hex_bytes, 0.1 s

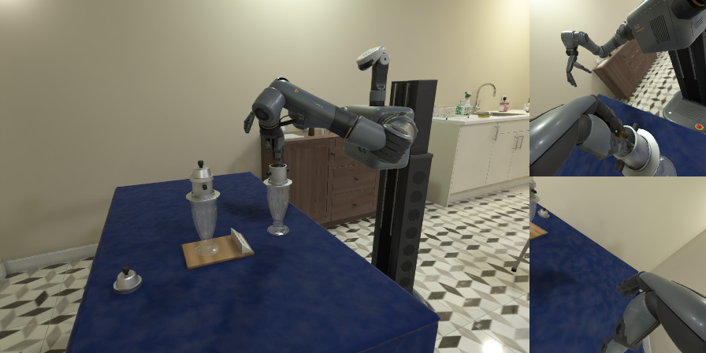R -28 182 1415, 0 100 0, -98 0 -19, 96, tips 17 -13 122, 29 106 124, 6 107 125, -18 107 121. L 41 225 956, 4 100 9, -8 9 -99, 4, tips 18 -38 124, 25 -60 126, 6 -57 124, -14 -43 56. Base. Camera 1232, 0 28 96, 100 1 0

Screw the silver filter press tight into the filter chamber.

8008008008008008000008008008008008008008008008008008008008017F77928037FB7B9E8580082A8028017E58018007DF8027FF80780D800800800
